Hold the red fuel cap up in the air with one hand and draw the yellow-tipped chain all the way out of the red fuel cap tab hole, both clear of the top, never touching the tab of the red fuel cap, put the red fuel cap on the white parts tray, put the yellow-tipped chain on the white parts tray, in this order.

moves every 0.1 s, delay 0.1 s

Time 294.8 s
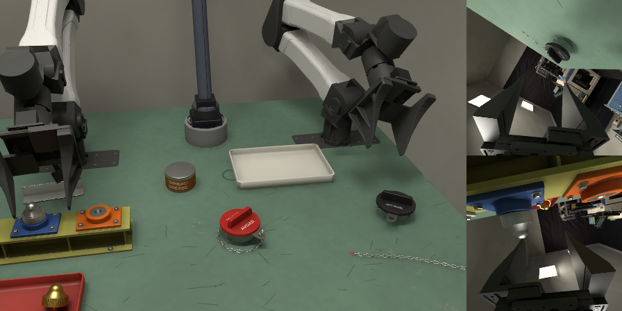C531 R430607395524534409596504527075 L574609442509541409593528522075

hold
R503500500501497502500 L496496495501502500500
R508499501503492505500 L489489487502504499500
R512498501506487509500 L475485478505507499500
R516496502508482512500 L462479468506510498500
R520494502509478514500 L454479462507509497500
R523496505510476515500 L452482459507507496500
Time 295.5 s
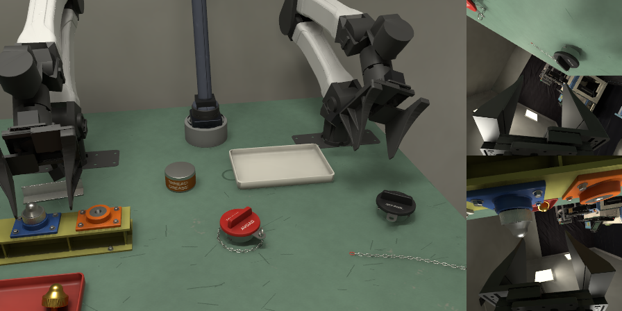C531 R432606394529539413593509535075 L562608437495549413596527511075

R524501508511474516500 L451486458507504495500
R525504510512474516500 L450488457505503494500
R526505511512473515500 L449492457505504493500
R527505511511473515500 L449493457503505493500
R528504511511472514500 L448498458503507491500
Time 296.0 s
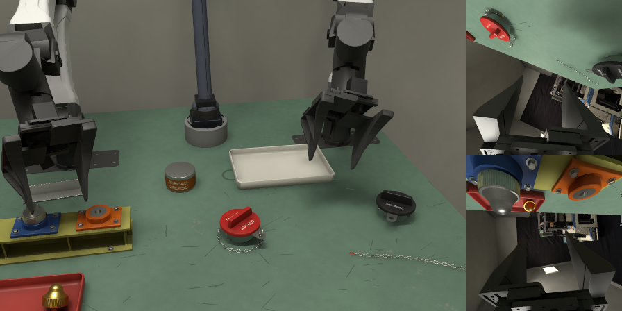C531 R441605394543553427578518560075 L540608425486562423598520498075

R528504511510472513500 L446503459503510488500
R528504511510472512500 L448508463504513486500
R529503511509471510500 L453513469504515483500
R530504511509471509500 L464519477503514485500
R531503511509471508500 L477527486502510488500
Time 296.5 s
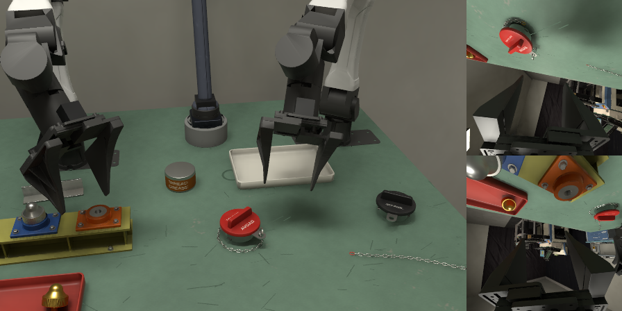C531 R450605395553565446557521580075 L521611413484569430599508485075

R531503511508470507500 L489530493
R531502510508470506500 L495525494
R531503510508470504500 L498517494
R532503510508469503500
R533504511508469502500
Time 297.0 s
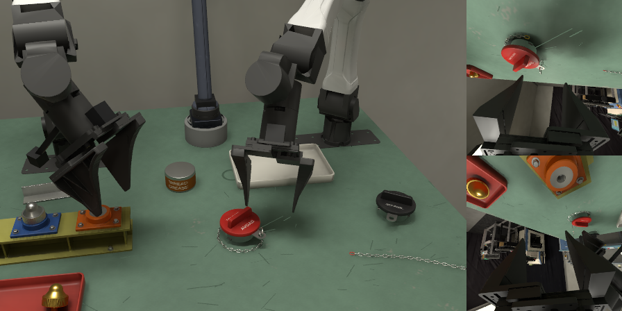C531 R462605396562573472524517596075 L515620410485573433597500477075

R533504512508469501500
R533505512509469499500
R532505512509469498500
R529505512508472497500
R525504513508475497500
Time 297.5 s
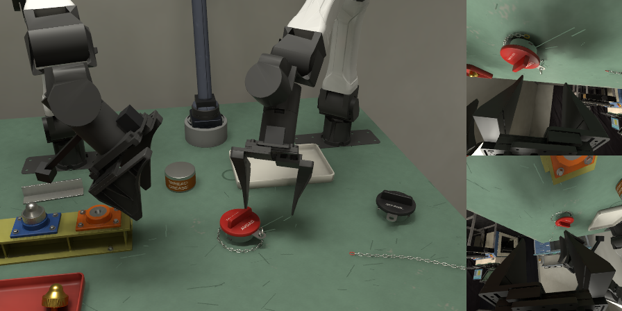C531 R473607396566575499491509599075 L515620409484572432597500477075

R519502513506480497500
hold
hold
hold
R505500505503496499500 L500506499500501498460
